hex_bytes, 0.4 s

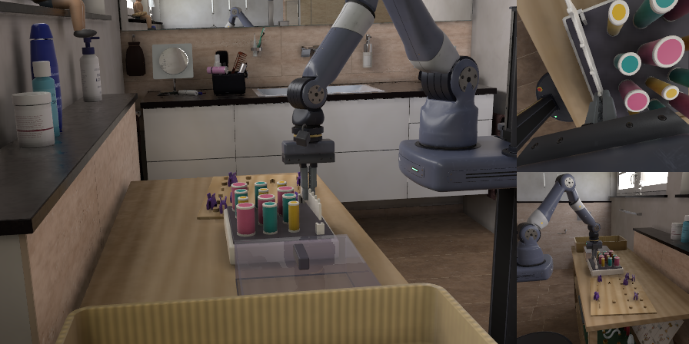R 102 373 1348, 0 100 -6, -100 0 -10, 4. Base. Camera 1256, -1 23 97, 100 3 0

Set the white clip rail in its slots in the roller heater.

7DF8198308147BC7FCFFB800800800
